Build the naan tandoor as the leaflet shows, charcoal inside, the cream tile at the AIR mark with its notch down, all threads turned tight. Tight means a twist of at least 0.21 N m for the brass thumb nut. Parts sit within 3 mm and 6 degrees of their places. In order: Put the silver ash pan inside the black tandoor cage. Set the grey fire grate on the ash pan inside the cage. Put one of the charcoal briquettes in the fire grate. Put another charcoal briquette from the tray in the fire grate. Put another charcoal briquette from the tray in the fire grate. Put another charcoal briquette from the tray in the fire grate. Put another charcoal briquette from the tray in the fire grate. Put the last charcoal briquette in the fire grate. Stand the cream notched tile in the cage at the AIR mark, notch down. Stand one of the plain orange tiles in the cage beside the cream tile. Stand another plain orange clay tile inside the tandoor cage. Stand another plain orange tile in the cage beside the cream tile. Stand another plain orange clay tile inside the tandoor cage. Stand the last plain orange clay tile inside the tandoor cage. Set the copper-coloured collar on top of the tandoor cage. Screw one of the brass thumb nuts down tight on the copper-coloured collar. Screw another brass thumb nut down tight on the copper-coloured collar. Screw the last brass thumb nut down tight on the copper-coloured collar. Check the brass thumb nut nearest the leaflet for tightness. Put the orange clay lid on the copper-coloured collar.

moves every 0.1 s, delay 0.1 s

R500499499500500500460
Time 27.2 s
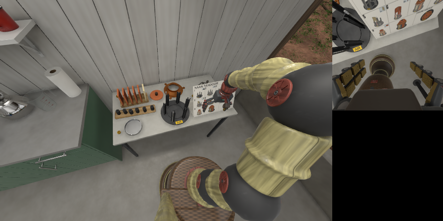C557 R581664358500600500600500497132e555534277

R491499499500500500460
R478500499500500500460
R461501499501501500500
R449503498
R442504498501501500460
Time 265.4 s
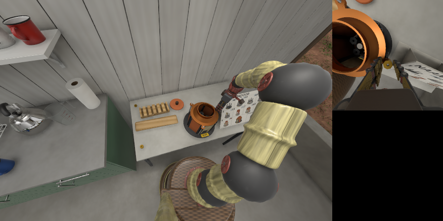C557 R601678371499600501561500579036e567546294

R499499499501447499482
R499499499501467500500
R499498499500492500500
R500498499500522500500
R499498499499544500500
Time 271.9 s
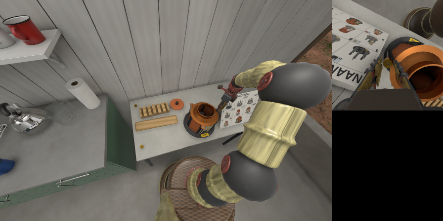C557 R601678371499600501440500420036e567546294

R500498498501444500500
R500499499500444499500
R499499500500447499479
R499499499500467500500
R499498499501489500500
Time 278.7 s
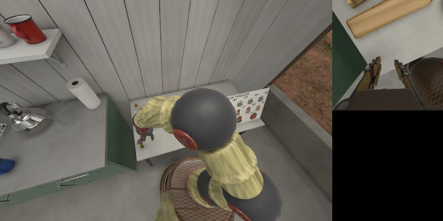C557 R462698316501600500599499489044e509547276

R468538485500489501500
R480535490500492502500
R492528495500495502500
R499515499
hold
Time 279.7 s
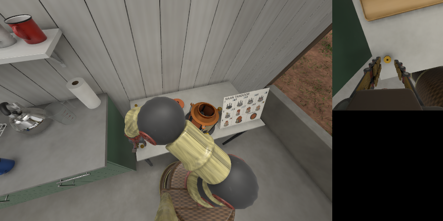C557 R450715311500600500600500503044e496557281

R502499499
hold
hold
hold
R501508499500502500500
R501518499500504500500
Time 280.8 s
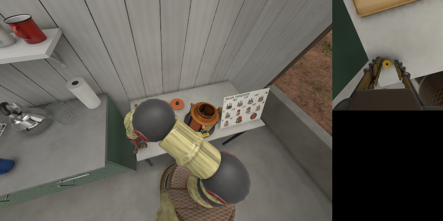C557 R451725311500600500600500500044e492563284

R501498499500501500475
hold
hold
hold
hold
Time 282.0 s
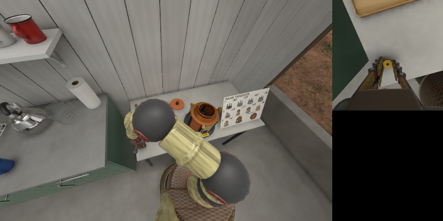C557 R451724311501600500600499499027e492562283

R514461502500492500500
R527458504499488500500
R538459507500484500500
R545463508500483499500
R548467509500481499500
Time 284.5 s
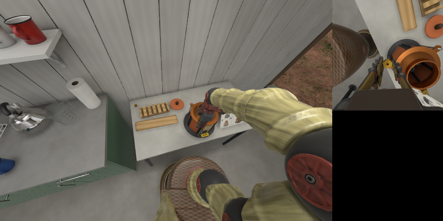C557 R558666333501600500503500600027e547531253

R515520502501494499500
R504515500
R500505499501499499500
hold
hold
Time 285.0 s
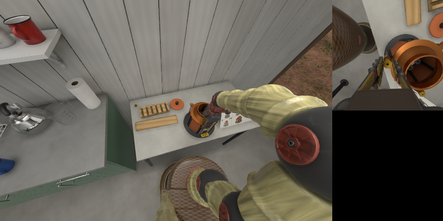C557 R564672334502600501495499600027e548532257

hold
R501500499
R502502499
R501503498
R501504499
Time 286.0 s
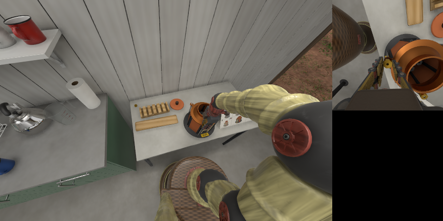C557 R564676334502600501495499600027e548533260

R501504499
R501503499
hold
hold
R501502499500522500500
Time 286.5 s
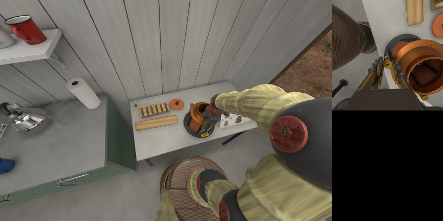C557 R564677334502600501495499600027e549533261

R501501499501544501500
R501501499501556501500
R501501499501556501500
R501500499501557501500
R501500499502557501500
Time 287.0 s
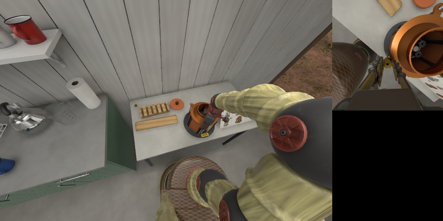C557 R564677334502600501565498576027e549534261

R501500499502557501500
R501499499501557500500
R501499499501557500500
R501499500502557501500
R501499500502556501500
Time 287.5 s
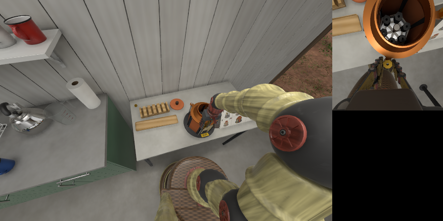C557 R564677334502600500599498488027e549534261

R501499500502556501500
R501499500501556501500
R501499500502557501500
R501499500502557501500
R502499500502556501500
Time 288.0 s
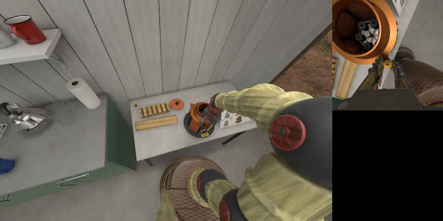C557 R564677334502600500545499411027e549534261

R502499500502556501500
R502499500502556500500
R502499500502557500500
R502499499502557500500
R502499499502556500500
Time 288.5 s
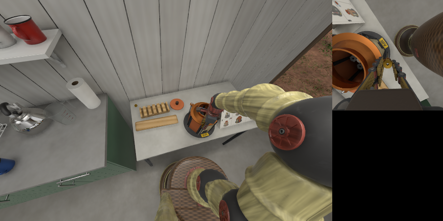C557 R564677334501600500451501413027e549534262

R502499499502556500500
R502499499502556500500
R502499499502553500500
R502499499502535499500
R502499499501515499500
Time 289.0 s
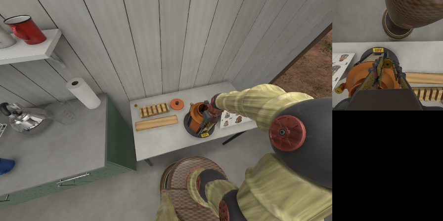C557 R564677334501600501401501487027e549534261

hold
hold
R501499499500500500500
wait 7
R501499499500500500510
R501499499500498500509
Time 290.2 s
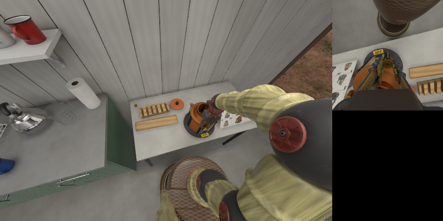C557 R564677334501600501400501494027e549534261

R502499499500493499500
R502499499500475499500
R502499500500456499500
R501499499499445500500
R500499499499444500500
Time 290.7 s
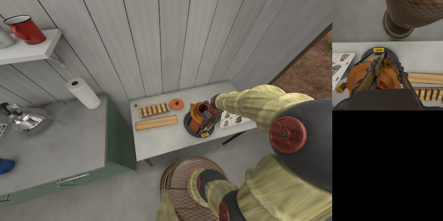C557 R565677334502600502411502454036e548534261

R500498499499444499500
R500498499499443499500
R500498499499443499500
R500499499499444500500
R500499499499444500500
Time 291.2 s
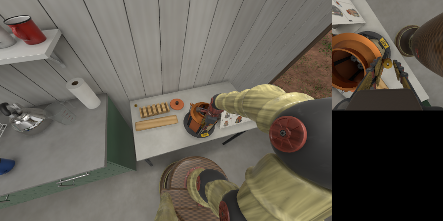C557 R564677334502600501489501401036e548534261

R500499499499444499500
R501499499499443499500
R501499499499443499500
R500499498499443500500
R500499499499444499500
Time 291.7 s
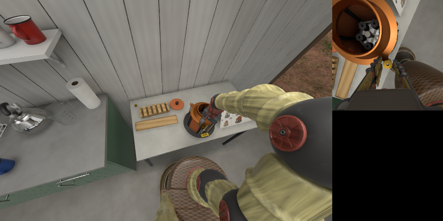C557 R564677334502600501577499436036e549534261

R501498499499444499500
R501498499499444499500
R500499499499443500500
R500499499499443500500
R501499499499443499500
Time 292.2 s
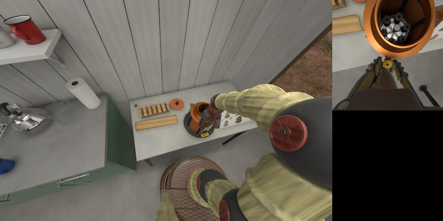C557 R564677334501600501596498528036e549533261

R501498499499444499500
R501498498499444499500
R500498499499444499500
R501499499499443499500
R500499499499443500500
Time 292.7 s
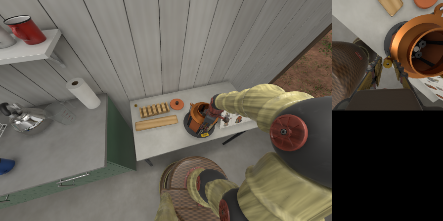C557 R564677334502600501530499595036e548533261

R501499499499444500500
R501499499499444500500
R501499499499443499500
R500498499499447499483
R500498499500467500500
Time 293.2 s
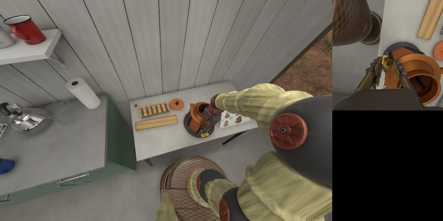C557 R564677334502600501437501578036e548533262

R500498499500492500500
R501499499501522501500
R501499499501543501500
R501499499501555501500
R500499499501557500500
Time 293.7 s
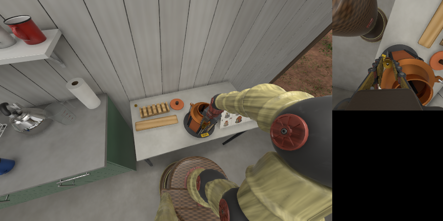C557 R564677334501600501454500589027e549533261

R500499499501557500500
R500499499501557501500
R500499499502556501500
R500499499502556501500
R500499499502557501500
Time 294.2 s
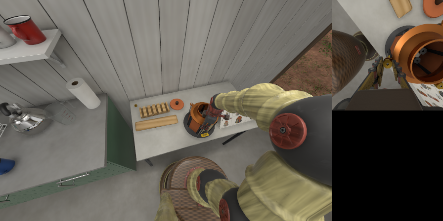C557 R564677334502600500548499588027e548533262

R500499499502557501500
R500499499502557500500
R500499499502556500500
R500499499502556501500
R500499500502557501500
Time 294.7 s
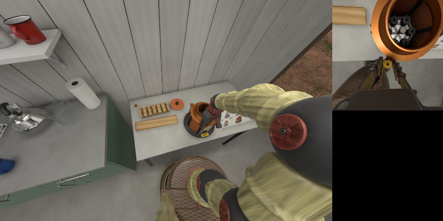C557 R564677334502600501600498509027e548533261

R500499500501557501500
R500499500501557501500
R501499500502557501500
R501499500502557500500
R501499500502556500500
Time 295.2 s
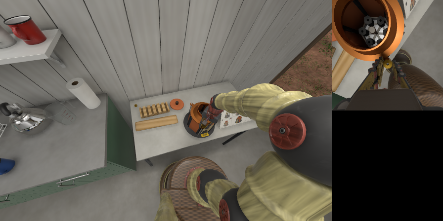C557 R564677334502600501562500422027e549534262

R501499500502556501500
R501499500502557501500
R501499500502557501500
R501499500502557500500
R501499499502556500490
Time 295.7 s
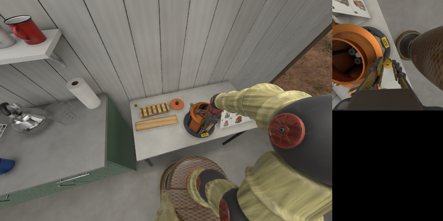C557 R564677334501600500470500405027e549534262

R501499499502556500500
R501499499502557500500
R501499499502557500500
R501499499502553500500
R501499499502535500500
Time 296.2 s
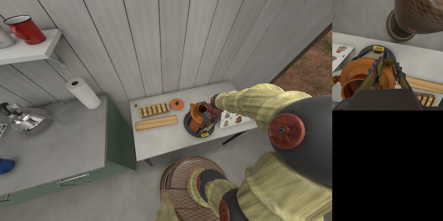C557 R564677334501600500404501472027e549534262

hold
hold
hold
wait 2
R501499499500498499510
R501499499500494499509
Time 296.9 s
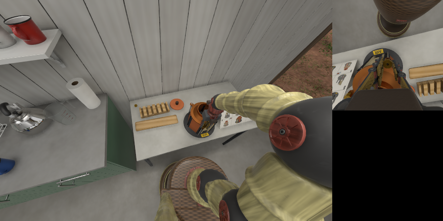C557 R564677334501600501400501492027e549534261

R501499499500476499500
R501499499500457499500
R501499499499446499500
R501498499499444499500
R501498499499443499500
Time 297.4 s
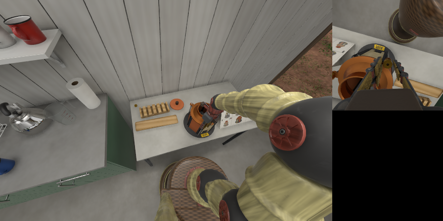C557 R564677334502600501428502431036e549534261

R500499499499443500500
R500499499499443500500
R500499499499444499500
R501498499499444499500
R500498499499444499500
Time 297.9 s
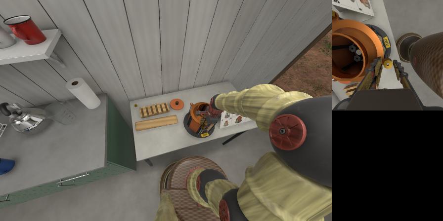C557 R564677334502600501518501402036e548534261

R500499499499443500500
R500499499499443500500
R501499499499443499500
R501498499499444499500
R500499499499444499500
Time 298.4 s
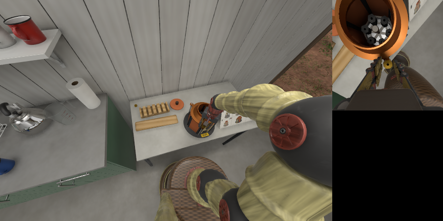C557 R564677334502600501592499461036e549533261

R500499499499444500500
R501499499499443500500
R501498499499443499500
R501498499499443499500
R500499499499444499500
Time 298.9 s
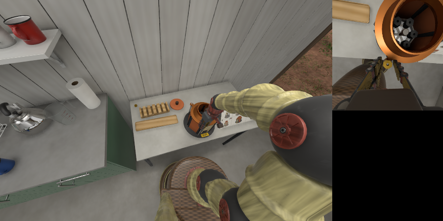C557 R564677334502600501584498555036e549533262

R501499499499444500500
R501499499499444500500
R501498499499443499500
R501499498499443499500
R500499498499443499500
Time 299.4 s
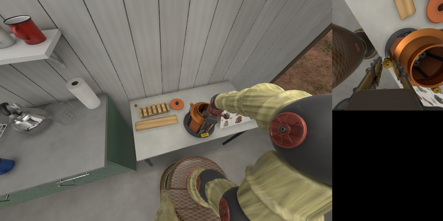C557 R564677334502600501501499600036e549533262

R500499499499444500500
R500498500499444500500
R501499499499448500483
R501499499500467500500
R501499499500492500500
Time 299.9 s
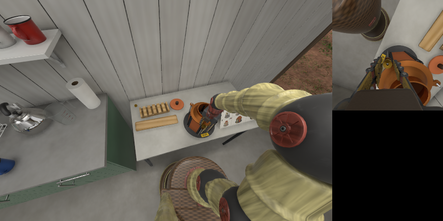C557 R564678334502600501425501566036e549533262

R501498499501522500500
R500499499501543500500
R500499498501554501500
R501499498501556501500
R501499498501557501500
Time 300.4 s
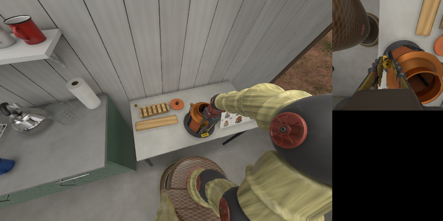C557 R564677334501600501482499598027e549533262

R501499498501557500500
R501499498501557501500
R500499498502557501500
R500499498502557501500
R500499498501556500500
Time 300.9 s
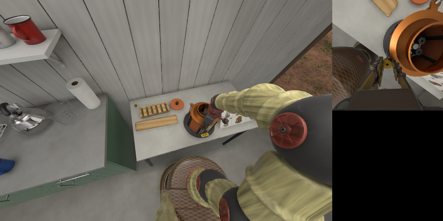C557 R564678334501600501572498569027e548533261

R500499498501556500500
R500499499501557501500
R500499499501557501500
R499499499501557501500
R499499499501557501500
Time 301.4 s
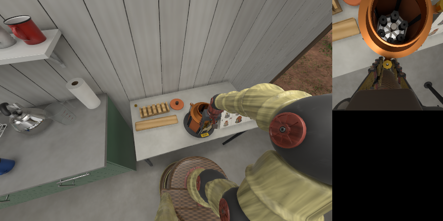C557 R564678334502600501598498479027e549533262

R499499499502557501500
R499499500502556501500
R500499500502556501500
R500499500502557501500
R500499500502557501500
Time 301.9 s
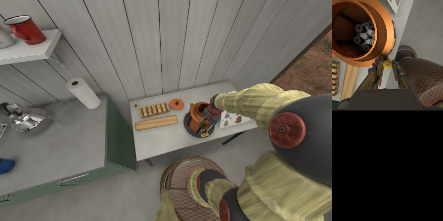C557 R564678334502600501537500407027e549533262

R500499500502557501500
R500499500502557501500
R501499500502557501500
R501499500502557500500
R501499500502557500500
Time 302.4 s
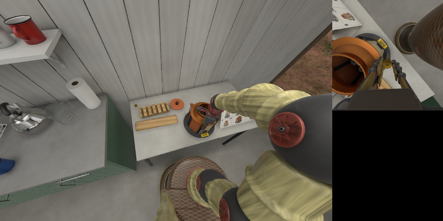C557 R564678334501600500443501418027e549534262

R501499500502556500500
R501499500502556500500
R502499500502553500500
R502498500502535500500
R502498500501515500500
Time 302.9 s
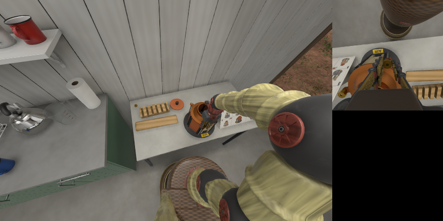C557 R564678334501600501400501491027e549534262

hold
hold
R501499499500500500500
hold
hold
hold
R501499499500500500500
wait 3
R501499499500500500510
R501499499500498500509
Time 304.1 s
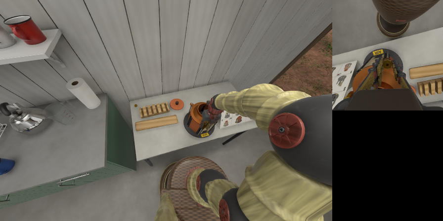C557 R564678334501600501400501495027e549534262

R502498500501492500500
R502498500500475499500
R501499499500457499500
R500499499499446499500
R500499499499443500500
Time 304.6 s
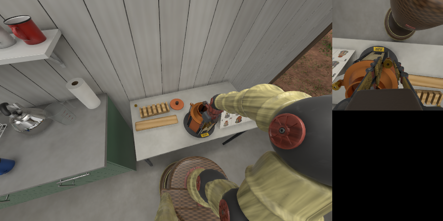C557 R564678334502600501416502446036e549534262

R500498499499443499500
R500499499499444499500
R500498499499444499500
R501498499499443500500
R501498499499443500500
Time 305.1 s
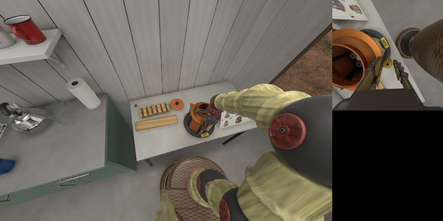C557 R564678334502600501498501400036e549533262

R500499499499444500500
R500499499499444499500
R500499499499443499500
R501499499499443499500
R501499499499444499500
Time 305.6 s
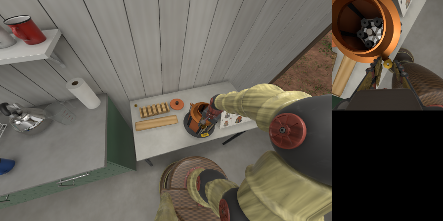C557 R564678334502600501582499443036e549533262

R501499499499444499500
R500498499499443500500
R500498499499443500500
R501499499499444499500
R501499498499444499500
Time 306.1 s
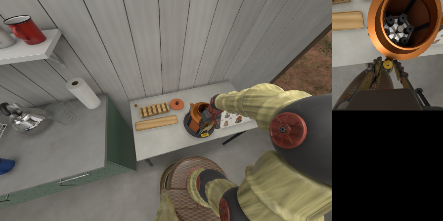C557 R564678334502600501593498536036e549533262

R500499498499443499500
R500499499499443500500
R501499499499444499500
R501499499499444499500
R501498499499443499500
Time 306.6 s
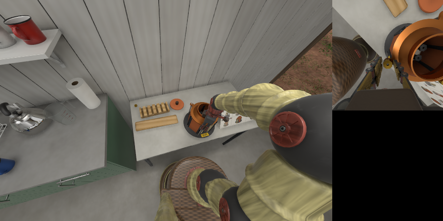C557 R564678334502600501522499598036e549533262

R500498499499443500500
R500499499499444500500
R501499499499444500500
R501499499499447499482
R501498499500467499500
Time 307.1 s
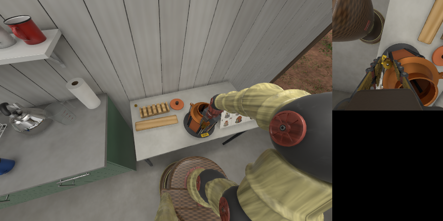C557 R564678334502600501432501573036e549533262

R500498499500492500500
R500498499501522501500
R500499499501543501500
R501499498501554501500
R501499498501556500500
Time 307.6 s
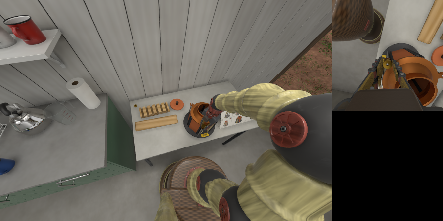C557 R564678334502600501463499593028e549533262

R501499498501557501500
R500499498501557501500
R500499498501557501500
R500499498501556501500
R500499498502556501500
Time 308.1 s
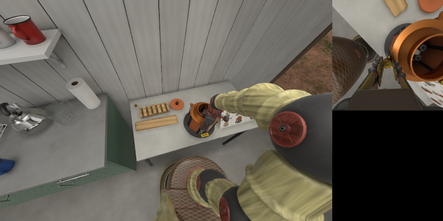C557 R564678334502600500557499582027e549533262

R499499498502557500500
R499499498501557500500
R499499498501557500500
R499499498502556501500
R499499499502556501500
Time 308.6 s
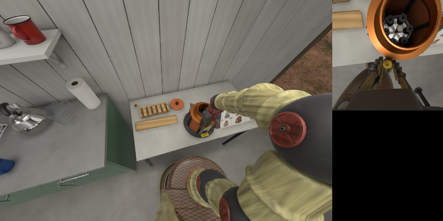C557 R564678333502600501600498499027e548533262

R499499499501556501500
R499499499501557501500
R499499499501557501500
R499499500501557501500
R499499500501556501500
